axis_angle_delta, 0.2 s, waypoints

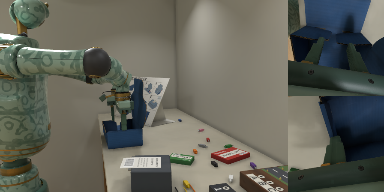R 472 -86 888, 1 0 -100, -3 100 0, 0. L 470 122 882, 1 1 -100, 100 -5 1, 48. Base. Camera 363 -1134 1165, 19 97 -14, 98 -19 -3

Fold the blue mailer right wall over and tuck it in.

right position: 0.0 0.0 -1.4; rotation: 0.01 1.00 0.02 0.3
left position: 0.0 0.0 1.0; rotation: -0.09 1.00 0.00 1.4; gripper: 4.5
base: 0.0 0.0 0.0
